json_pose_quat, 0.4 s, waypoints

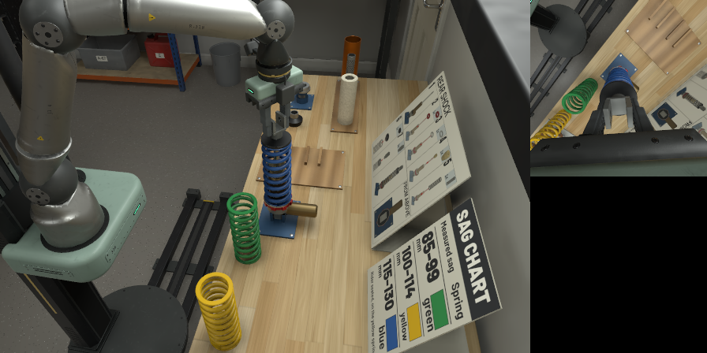R 532 148 299, 0 0 -100, 68 74 0, 36. Camera 667 -542 800, -17 72 -68, 98 19 -4
{"arm": {"position": [0.532, 0.148, 0.299], "rotation": [0.001, -0.363, -0.932, 0.001], "gripper": 0.036}}

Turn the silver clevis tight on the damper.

{"arm": {"position": [0.532, 0.147, 0.299], "rotation": [0.000, -0.752, -0.659, -0.002], "gripper": 0.020}}
